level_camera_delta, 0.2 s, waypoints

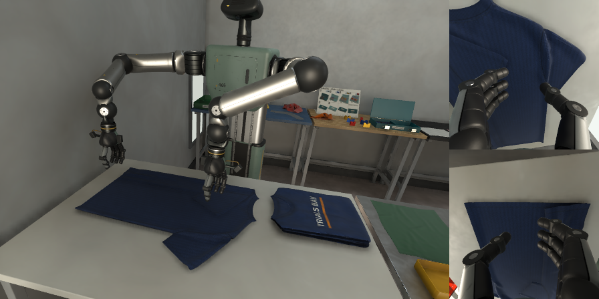R -465 515 947, -1 100 -8, 19 8 98, 46, tips 0 -32 144, 23 31 146, 0 31 146, -23 31 146. L -14 505 743, -4 100 -8, -37 -9 -92, 55, tips 0 37 145, 23 -35 147, 0 -36 147, -23 -35 146. Base. Camera 645, 3 41 91, 100 -6 0

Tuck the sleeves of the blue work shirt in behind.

R493494470501500500501t500500500i500500500m500500500r500500500 L491497468501496500499t500500500i500499500m500500500r500499500 B500500500
